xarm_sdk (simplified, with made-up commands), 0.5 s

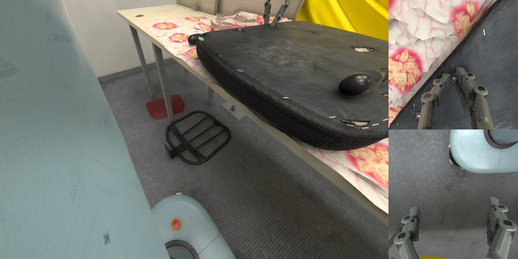R 217 -241 589, 0 0 -100, 0 100 0, 104. L 677 403 818, 1 0 -100, 45 -89 1, 10. Camera 123 63 944, 35 52 -78, 83 -55 0
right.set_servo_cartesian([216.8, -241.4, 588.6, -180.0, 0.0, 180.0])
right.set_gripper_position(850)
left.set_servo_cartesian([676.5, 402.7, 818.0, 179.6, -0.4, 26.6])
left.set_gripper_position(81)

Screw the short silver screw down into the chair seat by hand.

right.set_servo_cartesian([216.8, -241.4, 588.5, -180.0, 0.0, 180.0])
left.set_servo_cartesian([676.8, 402.7, 817.4, 179.8, -0.5, 63.8])
left.set_gripper_position(140)
